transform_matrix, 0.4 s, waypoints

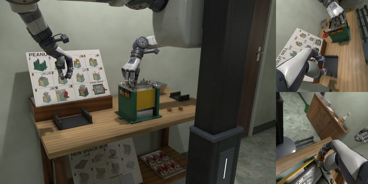R 354 68 980, -1 0 -100, -49 87 0, 20, tips 15 29 124, 24 64 125, 6 65 125, -10 43 56, -22 42 51. L 407 389 1049, 0 0 -100, -57 82 0, 17, tips 15 -31 124, 24 -63 126, 7 -63 125, -10 -40 66, -21 -39 60. Base. Camera -586 644 1261, 81 -52 -28, -54 -84 1
right matrix: -0.872 -0.490 -0.007 0.354 -0.490 0.872 0.001 0.068 0.006 0.005 -1.000 0.980; gripper: 0.020; thumb: 0.015 0.029 0.124; index: 0.024 0.064 0.125; middle: 0.006 0.065 0.125; ring: -0.010 0.043 0.056; little: -0.022 0.042 0.051
left matrix: -0.819 -0.574 0.002 0.407 -0.574 0.819 0.000 0.389 -0.002 -0.001 -1.000 1.049; gripper: 0.017; thumb: 0.015 -0.031 0.124; index: 0.024 -0.063 0.126; middle: 0.007 -0.063 0.125; ring: -0.010 -0.040 0.066; little: -0.021 -0.039 0.060
base: 0.000 0.000 0.000

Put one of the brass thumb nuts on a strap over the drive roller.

right matrix: -0.954 -0.301 -0.004 0.354 -0.301 0.954 -0.001 0.068 0.004 0.001 -1.000 0.980; gripper: 0.005; thumb: 0.016 0.044 0.120; index: 0.023 0.057 0.123; middle: 0.006 0.058 0.123; ring: -0.010 0.044 0.056; little: -0.021 0.042 0.051
left thumb: 0.015 -0.032 0.124
